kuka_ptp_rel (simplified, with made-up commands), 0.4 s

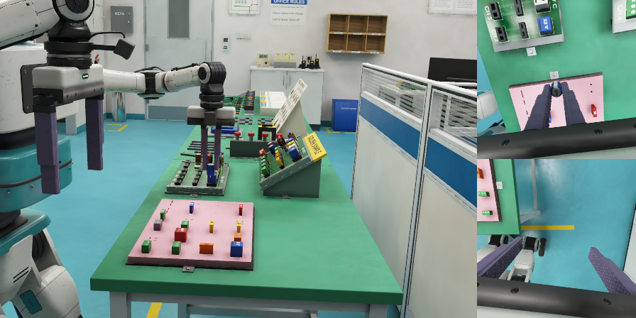R joints 111 66 -82 116 -69 110 -126, 360 -301 1061, 0 0 -100, 0 -100 0, 128. L joints 69 68 -61 110 86 -101 -42, 420 348 917, 0 0 -100, 99 15 0, 20. Torso joints 333. Base. Camera 753 -1013 1280, -18 96 -24, 98 19 3

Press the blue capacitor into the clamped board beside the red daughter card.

L: PTP_REL {A1 -4.64, A2 16.21, A3 1.94, A4 -1.63, A5 3.58, A6 5.43, A7 -16.18}
L: GRIP(0.2)
